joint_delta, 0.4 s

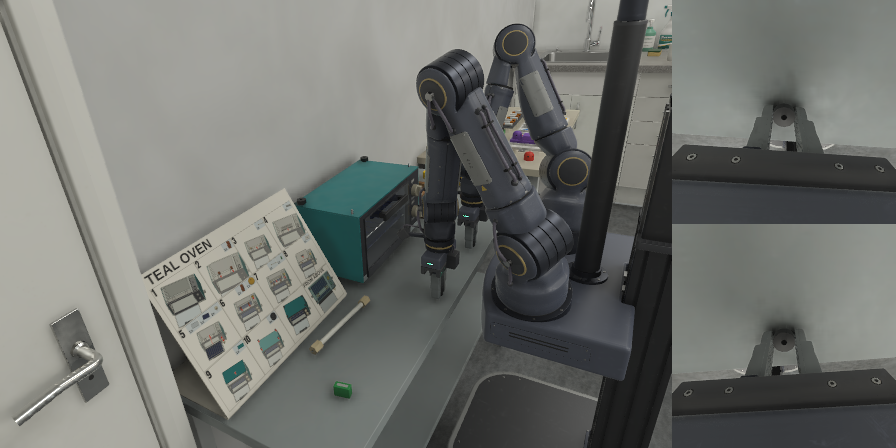R joints -20 31 -4 140 -50 23 65, 275 -136 -14, 0 0 -100, -1 -100 0, 23. L joints -27 32 -8 140 -44 21 63, 273 125 -14, 0 0 -100, 0 -100 0, 24. Torso joints 443. Base. Camera -62 1040 667, 50 -74 -45, -85 -52 -9

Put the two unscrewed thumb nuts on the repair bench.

R503501503498502502495519 L499503498499498498502518 B500500500
